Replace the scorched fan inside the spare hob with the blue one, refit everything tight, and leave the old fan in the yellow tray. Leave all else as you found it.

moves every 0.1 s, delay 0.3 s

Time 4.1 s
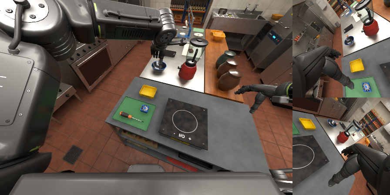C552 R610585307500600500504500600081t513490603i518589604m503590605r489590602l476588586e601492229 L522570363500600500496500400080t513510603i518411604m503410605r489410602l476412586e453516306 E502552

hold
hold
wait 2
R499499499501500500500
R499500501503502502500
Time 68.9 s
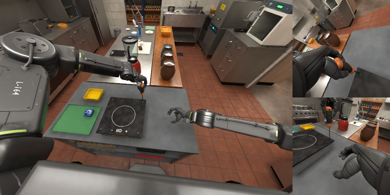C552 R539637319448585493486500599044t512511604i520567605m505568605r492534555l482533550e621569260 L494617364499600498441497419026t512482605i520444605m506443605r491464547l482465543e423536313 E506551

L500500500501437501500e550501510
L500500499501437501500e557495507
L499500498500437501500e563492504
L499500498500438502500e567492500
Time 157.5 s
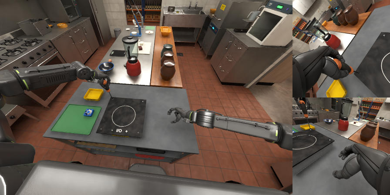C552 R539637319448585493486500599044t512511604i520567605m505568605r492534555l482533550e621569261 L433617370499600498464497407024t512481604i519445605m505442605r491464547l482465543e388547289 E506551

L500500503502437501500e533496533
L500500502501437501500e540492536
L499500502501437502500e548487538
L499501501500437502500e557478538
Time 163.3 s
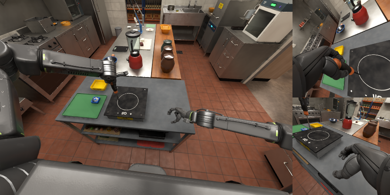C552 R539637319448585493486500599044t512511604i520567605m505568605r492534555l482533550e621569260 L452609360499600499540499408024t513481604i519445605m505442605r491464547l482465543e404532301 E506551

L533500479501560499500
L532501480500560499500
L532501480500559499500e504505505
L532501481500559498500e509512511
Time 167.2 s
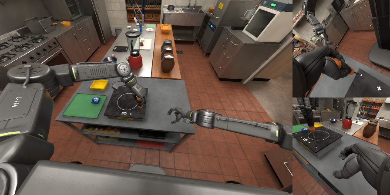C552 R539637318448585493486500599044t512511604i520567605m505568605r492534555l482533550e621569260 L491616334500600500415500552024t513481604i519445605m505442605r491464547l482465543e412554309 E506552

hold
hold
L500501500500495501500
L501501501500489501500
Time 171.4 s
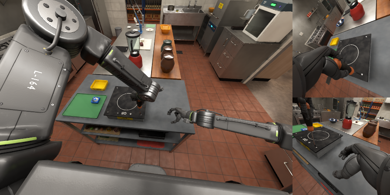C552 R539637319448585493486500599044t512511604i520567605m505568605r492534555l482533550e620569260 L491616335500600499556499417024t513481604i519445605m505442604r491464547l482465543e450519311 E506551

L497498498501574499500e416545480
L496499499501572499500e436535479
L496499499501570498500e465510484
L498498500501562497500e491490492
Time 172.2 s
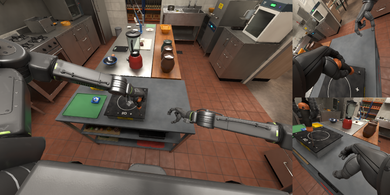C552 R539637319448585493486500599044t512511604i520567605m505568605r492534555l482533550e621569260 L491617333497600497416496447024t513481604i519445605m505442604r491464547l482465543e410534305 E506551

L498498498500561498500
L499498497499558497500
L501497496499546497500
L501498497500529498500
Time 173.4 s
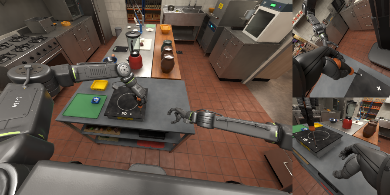C552 R539638318448585493486500599044t512511604i520567605m505568605r492534555l482533550e621569260 L491616334500600500414500552024t512480604i520445605m504442605r491464547l482465543e412554309 E506552

L500504498
L500505498500496500500
L500504499500490500500
L500503500500479500500
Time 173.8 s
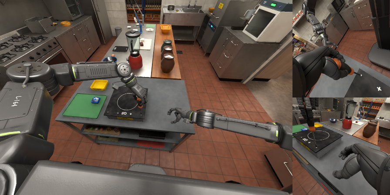C552 R539637318448585493486500599044t512511604i520567605m505568605r492534555l482533550e621569260 L491616334500600500414500552024t512480604i520445605m504442605r491464547l482465543e413553309 E506552

L500501501500468500500
L500502502500456500500m501512495e485482491
L500501503501447500500
L500501502501445499500
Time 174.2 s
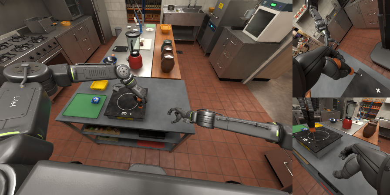C552 R539637319448585493486500599044t512511604i520567605m505568605r492534555l482533550e621569260 L491617334499600500408499539024t512480604i520445605m504442605r491464547l482465543e411553309 E506551

L500501499500448499500e496474495
L501501497500450498500e493499495
L501501497500447499500
L500500500501442499500
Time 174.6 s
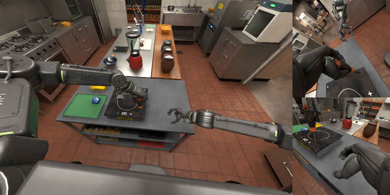C552 R539638319448585493486500599044t512511604i520567605m505568605r492534555l482533550e621569261 L491618336498600500401498484024t512480604i520445605m506442605r491464547l482465543e407545306 E506551

L499500502502438499500
L500500502503436499500e521521515
L500500502503436499500t503480495m499512497e535511520
Re499500501 L501500501502436500500e548494525
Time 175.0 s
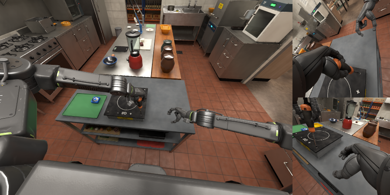C552 R539637319448585493486500599044t512511604i520567605m505568605r492534555l482533550e621569261 L491618335498600498426497433024t512480604i520445605m506442604r491464547l482465543e405546305 E506552

L501500499501437500500e566467526
L500501499501437501500e581445522
L498500500502437502500e588437513
L497500501502437503500e587444503
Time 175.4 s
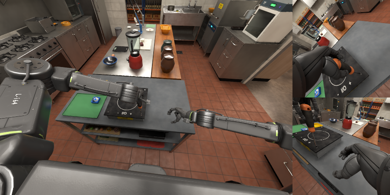C552 R539637319448585493486500599044t512511604i520567605m505568605r492534555l482533550e621569261 L492618335501600498487498401024t513481604i520445605m506442605r491464547l482465543e414550310 E506552

L497500501501436502500e578460497
L497500500501439502500e565474494
L498500500501445501500e552484493
L498500499501456501500e538492494
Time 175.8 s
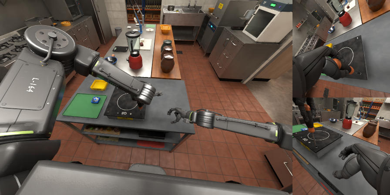C552 R539637319448585493486500599044t512511604i520567605m505568605r492534555l482533550e621569261 L492618335501600499553499415024t513481604i520445605m505443605r491464547l482465543e438533315 E506552

L499500499500472501500
hold
hold
L499501498
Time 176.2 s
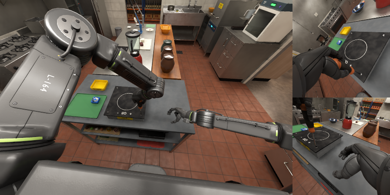C552 R539637319448585493486500599044t512511604i520567605m505568605r492534555l482533550e621569260 L491617335501600500590500457024t514481604i520445605m505442605r491464547l482465543e455525313 E506551

hold
hold
L499497498500502500500e503495498
L499493499500505500500e503490496
L498493499500515500500e500486495
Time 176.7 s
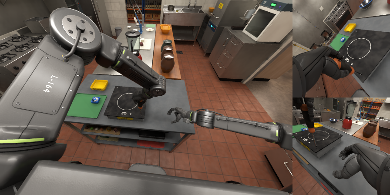C552 R539637319448585493486500599044t512511604i520567605m505568605r492534555l482533550e621569260 L492617335500600500594500465024t514481604i520445605m505442605r491464547l482465543e458525313 E506551

L498494498500526500500e495485495
L498497497500543500500e487483494
L498498497500558500500e468492499
L498499497499568500500e444506504
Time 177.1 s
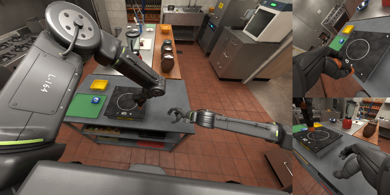C552 R539637318448585493486500599044t512511604i520567605m505568605r492534555l482533550e621569260 L491616335500600500590500456024t514480604i520445605m505442605r491464547l482465543e459523311 E506551

L498499497500572500500e433510503
L499499497500573499500t500480494m499512495e421521500
L499499497500574499500e413532494
L499499497500574499500e410542488
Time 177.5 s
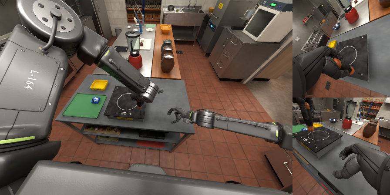C552 R538637319448585493486500599044t512511604i520567605m505568605r492534555l482533550e620569260 L491616335500600499547499412024t514480605i520445605m505442605r491464547l482465543e450519311 E506552

L498499498501573499500e418543482
L496499499502572499500e436534480
L496499498501570498500e464509484
L498498499501561497500e494485492
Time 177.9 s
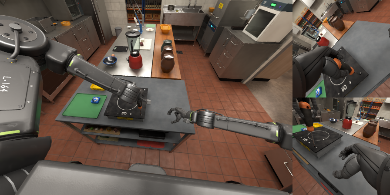C552 R539637319448585493486500599044t512511604i520567605m505568605r492534555l482533550e621569260 L492616334499600497468497405024t514480604i520445605m504442605r491464547l482465543e425527310 E506552

L500496503502550496500e502485497
L502496505502541496500e496510500
L502497504502538497500e487539501
L500498501501546499500e487557503
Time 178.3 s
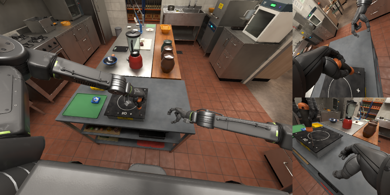C552 R539637319448585493486500599044t512511604i520567605m505568605r492534555l482533550e622569260 L491617333497600498412496453024t514480604i520445605m504442605r491464547l482465543e411533305 E506551

L498498498500558499500
L498498497499559498500
L499498496499552497500
L501498497499535497500t499480494m501512495
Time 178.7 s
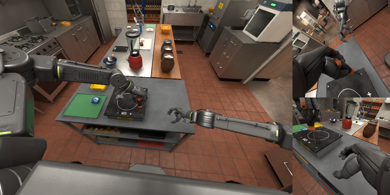C552 R539637319448585493486500599044t512511604i520567605m505568605r492534555l482533550e621569260 L491616334497600500400497497024t514480604i520445605m504442605r491464547l482465543e408540306 E506552

L501498497500520498500
hold
L499499498500503500500
Le503496502
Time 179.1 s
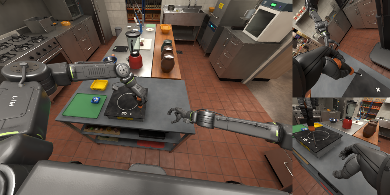C552 R539637318448585493486500599044t512511604i520567605m505568605r492534555l482533550e621569260 L491616334500600500412500548024t513480604i520445605m505442605r491464547l482465543e411552308 E506551

hold
hold
hold
L499499501
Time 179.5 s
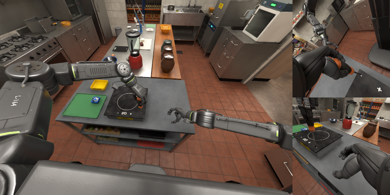C552 R539637318448585493486500599044t512511604i520567605m505568605r492534555l482533550e621569260 L491615334500600500415500552024t512480604i520445605m506442605r491464547l482465543e413552309 E506552

L498500502501500501500
hold
L499502500
L499503499
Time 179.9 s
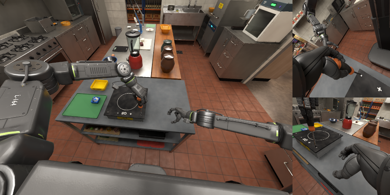C552 R539637318448585493486500599044t512511604i520567605m505568605r492534555l482533550e621569260 L491615334500600500414500552024t512480604i520445605m506442605r491464547l482465543e413551309 E506551

L499504499500499500500t502481494
L499504499500496500500
L500503499500490500500
L501502499501479500500
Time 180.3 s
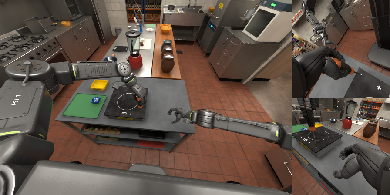C552 R539637318448585493486500599044t512511604i520567605m505568605r492534555l482533550e621569260 L491616335499600500414499552024t512480604i520445605m506442605r491464547l482465543e413552310 E506551

L501501500501468500500
L501501501501456500500e484479490
L501501501500447500500
L501500500500446499500
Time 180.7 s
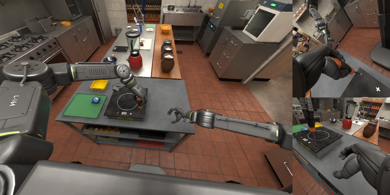C552 R539637319448585493486500599044t512511604i520567605m505568605r492534555l482533550e621569260 L491617335499600501408499539024t513481604i520445605m506442605r491464547l482465543e412552309 E506551

L501500498500450498500e501466496
L501501496500453498500e495492496
L500501497500450499500e491518497
L500501499501444499500
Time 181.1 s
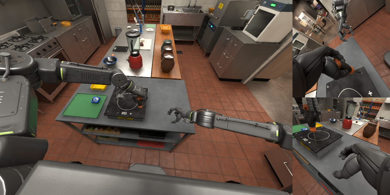C552 R539637319448585493486500599044t512511604i520567605m505568605r492534555l482533550e621569260 L491617336497600500401497485024t513481604i521445605m506442605r491464547l482465543e408543307 E506552

L499500502502439499500e505531506
L500500502503436498500e519522513
L500500502503436499500e533510519
L501500501502436499500e546495523
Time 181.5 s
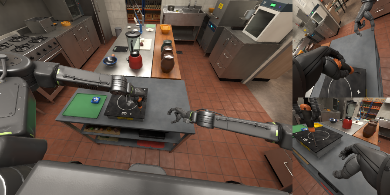C552 R539637319448585493486500599044t512511604i520567605m505568605r492534555l482533550e621569261 L491618335497600498424496435024t513481604i520445605m506443604r491464547l482465543e406543306 E506551

L501500500502437500500e559479524
L500500499501437501500e573460521
L498500499501437502500e581449514
L497500500501437502500e583448505
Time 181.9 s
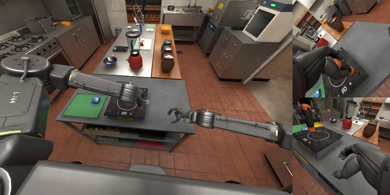C552 R539637319448585493486500599044t512511604i520567605m505568605r492534555l482533550e621569261 L492618335500600498484498401024t513481604i520445605m506443604r491464547l482465543e414548310 E506552

L497500500502437502500e578458498
L498500500501438502500e569470494
L498500500501443501500e555481493
L499500499501453501500e541490494
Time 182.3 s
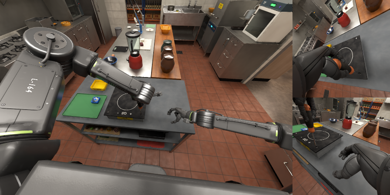C552 R539637319448585493486500599044t512511604i520567605m505568605r492534555l482533550e621569260 L492618335501600498550498413024t513481604i520445605m506443604r491464547l482465543e436534315 E506551

L499500499500469501500
hold
hold
L498500498500498500500
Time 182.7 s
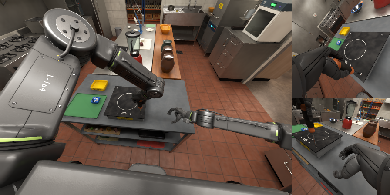C552 R539637319448585493486500599044t512511604i520567605m505568605r492534555l482533550e620569260 L491617336501600500590499456024t513481604i520445605m506443604r491464547l482465543e455525313 E506551

hold
Lt502479494i498506499m499511497
L499499499
L499495499500502500500e504494497
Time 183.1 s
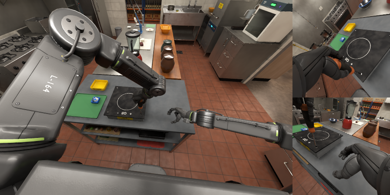C552 R539637319448585493486500599044t512511604i520567605m505568605r492534555l482533550e621569260 L492617335501600500593499464024t513481604i520445605m506443604r491464547l482465543e458525313 E506551

L499493499500507500500e504489495
L499493499500517500500e500487495
L498495498500529500500e494485495
L498497498500546500500
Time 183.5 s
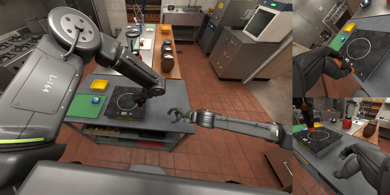C552 R539637319448585493486500599044t512511604i520567605m505568605r492534555l482533550e621569260 L492617335501600500593499463024t514480604i520444606m505442605r491464547l482465543e458525312 E506552

L497499498500560500500t500481494i499508498m500512495e463494500
L498499497499569500500e442507504
L499499497500572500500e431513503
L499499497500573499500e419524499
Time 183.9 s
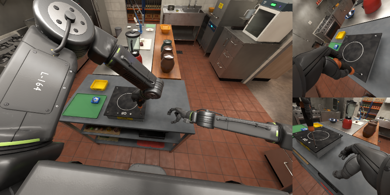C552 R539637318448585493486500599044t512511604i520567605m505568605r492534555l482533550e621569260 L491616335500600500574500433024t514480604i520444606m505442605r491464547l482465543e456520311 E506551

L499499497500574499500e412535493
L498499497501574499500e410543486
L497498499501573499500e421542481
L496499499501572499500e440530480
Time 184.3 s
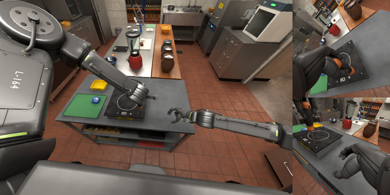C552 R539637319448585493486500599044t512511604i520567605m505568605r492534555l482533550e621569260 L492616335499600498505498400024t514480604i520444606m506442605r491464547l482465543e437522311 E506551

L497499499501569498500t499481494e470506486
L498498501501560497500e493489493
L501496504502550496500e498498498
L502496505502542496500e492523500
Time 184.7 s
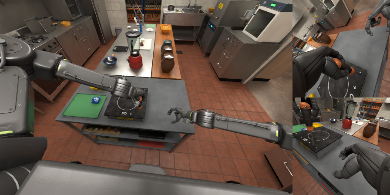C552 R539637319448585493486500599044t512511604i520567605m505568605r492534555l482533550e621569260 L491616334496600497431495428024t514480604i520444606m506442605r491464547l482465543e413534307 E506551

L502497503501544497500e487547501
L499498499500554498500
L498498497499560498500
L498498497499557497500
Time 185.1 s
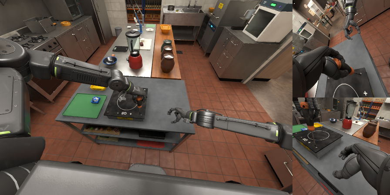C552 R539637319448585493486500599044t512511604i520567605m505568605r492534555l482533550e621569260 L491616335497600500403497476024t513480604i520445606m506442605r491464547l482465543e409534305 E506552

L501498497499545497500
L501498497500527498500
L501498498500513499500
hold
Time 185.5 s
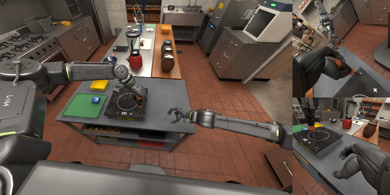C552 R539637319448585493486500599044t512511604i520567605m505568605r492534555l482533550e621568260 L491615335498600500407498536024t513480604i520445606m506442605r491464547l482465543e410549307 E506552

hold
hold
L499500499
hold
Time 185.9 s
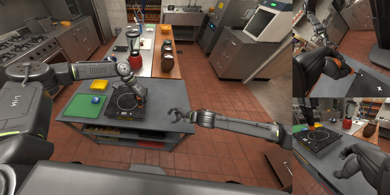C552 R539637318448585493486500599044t512511604i520567605m505568605r492534555l482533550e621568260 L491615334500600500414500551024t513480604i520445606m506442605r491464547l482465543e412552309 E506551

L499500498
L499501497501501500500
L499503497
L499505498501499500500
L500505499500494500500
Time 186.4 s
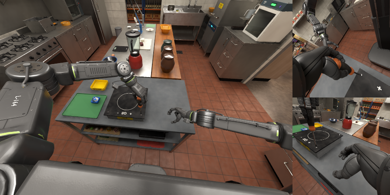C552 R539637318448585493486500599044t512511604i520567605m505568605r492534555l482533550e621568260 L491615334500600500414500552024t513480604i520445606m506442605r491464547l482465543e413552309 E506551

L500504500500487500500e496497498
L500502500500476500500t502481494m499513495e489494494
L500502501500464500500
L500502502500452500500e486478491
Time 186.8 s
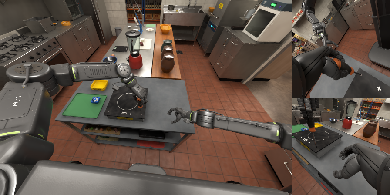C552 R539637318448585493486500599044t512511604i520567605m505568605r492534555l482533550e621568260 L491617334500600501413499549024t513480604i520445606m506442605r491464547l482465543e412553309 E506552

L500501502501446500500
L500501500501446499500e498462495
L500501498500449499500e498479496
L500501497500449498500e494506496
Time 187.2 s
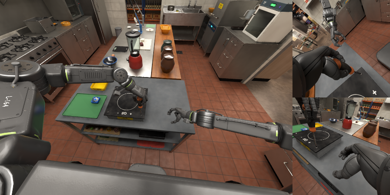C552 R539637319448585493486500599044t512511604i520567605m505568605r492534555l482533550e621569260 L491618335498600501401498511024t513480604i520445605m505442605r491464547l482465543e408550307 E506551

L500502498500445499500
L499501500501440499500
L499500502502437499500
L500500502503436499500e525519516
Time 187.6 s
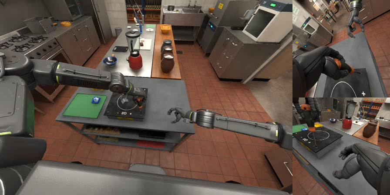C552 R539637319448585493486500599044t512511604i520567605m505568605r492534555l482533550e621569261 L491618335498600499411497455024t514481604i520445605m505443605r491464547l482465543e406542305 E506552

L501500501502436499500e540503522
L501501500502437500500e552486525
L501501499501437501500t499480494m500511496e569460525
L499501499501437501500e582443519
